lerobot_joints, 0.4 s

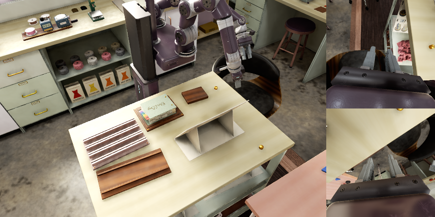R joints 77 9 40 105 -138 -30 88, 209 -492 122, 34 3 -94, 35 92 16, 41. L joints -42 60 17 50 -124 -42 -97, 435 -323 105, -11 -66 -74, -99 17 -1, 30. Torso joints 781. Base. Camera -584 -1210 1011, 28 62 -73, 88 -47 -6
{"right_j1.pos": 76.9, "right_j2.pos": 8.5, "right_j3.pos": 39.7, "right_j4.pos": 105.4, "right_j5.pos": -137.9, "right_j6.pos": -30.3, "right_j7.pos": 88.1, "right_grip.pos": 43, "left_j1.pos": -42.3, "left_j2.pos": 60.1, "left_j3.pos": 16.8, "left_j4.pos": 49.8, "left_j5.pos": -123.8, "left_j6.pos": -42.5, "left_j7.pos": -97.4, "left_grip.pos": 32, "t1.pos": 780.8, "forward.pos": 0.0, "left.pos": 0.0, "turn_left.pos": 0.0}

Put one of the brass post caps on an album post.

{"right_j1.pos": 70.1, "right_j2.pos": 2.4, "right_j3.pos": 45.7, "right_j4.pos": 107.3, "right_j5.pos": -134.2, "right_j6.pos": -11.2, "right_j7.pos": 82.2, "right_grip.pos": 43, "left_j1.pos": -42.3, "left_j2.pos": 60.1, "left_j3.pos": 16.8, "left_j4.pos": 49.7, "left_j5.pos": -123.8, "left_j6.pos": -42.5, "left_j7.pos": -97.4, "left_grip.pos": 32, "t1.pos": 780.8, "forward.pos": -0.2, "left.pos": 0.1, "turn_left.pos": 0.0}
